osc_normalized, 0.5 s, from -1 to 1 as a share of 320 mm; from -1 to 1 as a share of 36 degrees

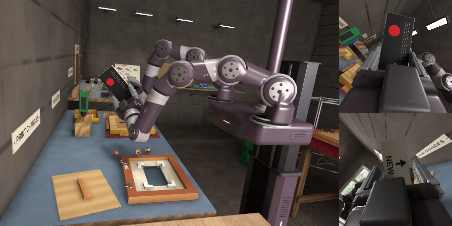R 525 -236 1163, 59 74 33, 69 -24 -68, 93. L 520 -189 1142, 25 -80 54, -69 24 68, 79. Base. Camera 596 851 1310, -26 -94 -22, -96 25 10

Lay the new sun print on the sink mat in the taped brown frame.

[0.040, 0.054, 0.027, 0.000, 0.000, 0.000, -0.98, -0.001, -0.001, 0.000, 0.000, 0.000, 0.000, -0.58, 0.000, 0.000, 0.000]
